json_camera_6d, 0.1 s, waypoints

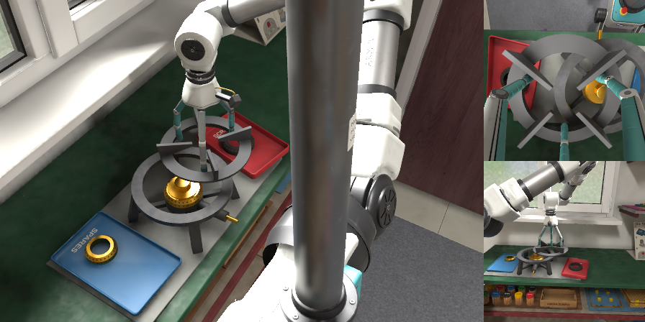R -87 -37 1159, -1 68 74, -86 37 -35, 131, tips 0 -73 206, 63 36 205, -61 36 206. Base. Camera 966, 2 -68 -73
{"arm": {"position": [-0.087, -0.037, 1.159], "rotation": [0.515, 0.634, -0.577, -0.857, 0.373, -0.355], "gripper": 0.131, "thumb": [0.000, -0.073, 0.206], "index": [0.063, 0.036, 0.205], "middle": [-0.061, 0.036, 0.206]}, "base": [0.000, 0.000, 0.000]}

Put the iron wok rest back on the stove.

{"arm": {"position": [-0.127, 0.008, 1.115], "rotation": [0.503, 0.636, -0.585, -0.864, 0.358, -0.354], "gripper": 0.175, "thumb": [0.000, -0.117, 0.191], "index": [0.117, 0.071, 0.177], "middle": [-0.117, 0.070, 0.177]}, "base": [0.000, 0.000, 0.000]}
